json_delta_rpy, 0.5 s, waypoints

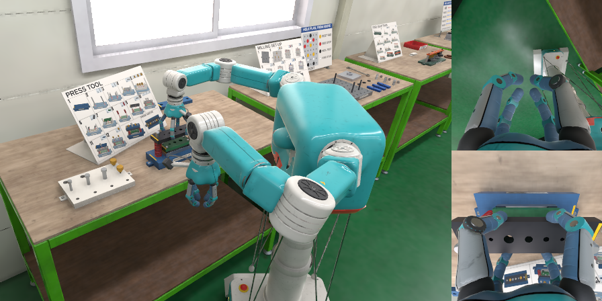R 505 -245 117, 0 0 -100, 99 -13 0, 75, tips 0 -46 123, 45 0 123, 0 43 123, -43 0 123. L 402 290 215, 1 0 -100, 65 -76 1, 19, tips 0 16 123, 16 0 123, 0 -16 123, -16 0 123. Base. Camera 424 986 801, -9 -85 -53, -100 6 7

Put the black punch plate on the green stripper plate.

{"right": {"position": {"x": -1.1, "y": 1.1, "z": -7.6}, "rotation": {"roll": 0.1, "pitch": 0.0, "yaw": 0.0}, "grip": 0.48, "thumb": {"thumb_x": 0.0, "thumb_y": 16.0, "thumb_z": -2.0}, "index": {"index_x": -25.0, "index_y": 0.0, "index_z": -4.0}, "middle": {"middle_x": 2.0, "middle_y": -24.0, "middle_z": -5.0}, "ring": {"ring_x": 24.0, "ring_y": 0.0, "ring_z": -5.0}}, "left": {"position": {"x": -0.9, "y": 0.5, "z": 0.3}, "rotation": {"roll": 0.0, "pitch": -0.1, "yaw": 0.0}, "grip": 0.14, "thumb": {"thumb_x": 0.0, "thumb_y": -0.8, "thumb_z": 0.0}, "index": {"index_x": 0.0, "index_y": 0.0, "index_z": -0.1}, "middle": {"middle_x": 0.0, "middle_y": 0.1, "middle_z": 0.0}, "ring": {"ring_x": -0.1, "ring_y": 0.0, "ring_z": 0.0}}}
